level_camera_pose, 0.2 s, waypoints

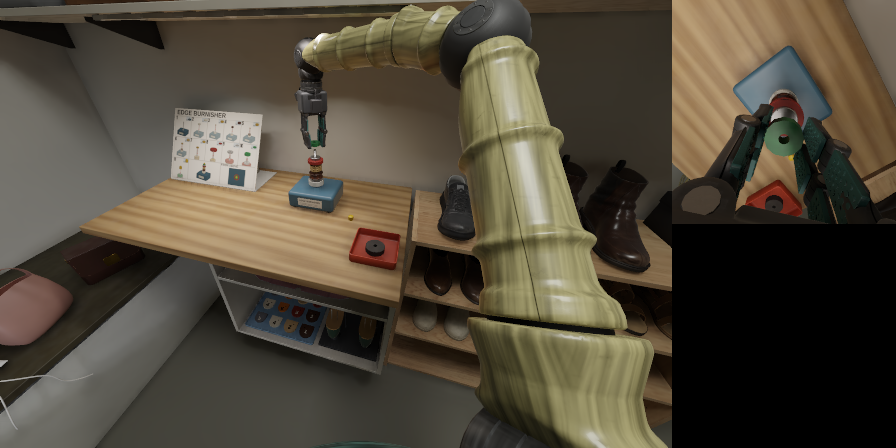R -71 269 838, 0 100 0, 93 0 36, 35. Head -27 36. Camera 502, 0 59 81, 100 0 0
R482567459500600500593500536035 E500500

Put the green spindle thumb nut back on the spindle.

R482569460500600500593500536025
